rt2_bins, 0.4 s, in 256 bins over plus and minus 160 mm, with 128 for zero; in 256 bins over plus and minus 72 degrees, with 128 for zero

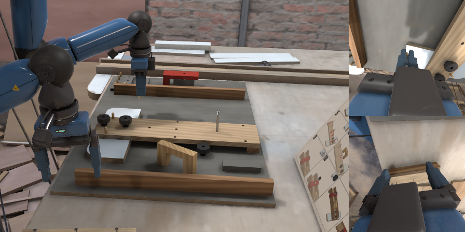R 320 -160 948, 6 1 -100, 95 31 6, 90. L 302 373 897, 0 2 -100, 19 -98 -2, 7. Base. Camera 654 -749 1411, -19 87 -46, 98 22 2

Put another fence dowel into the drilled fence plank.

0 128 128 128 128 128 128 10 168 56 125 128 128 127 255 128 128 128
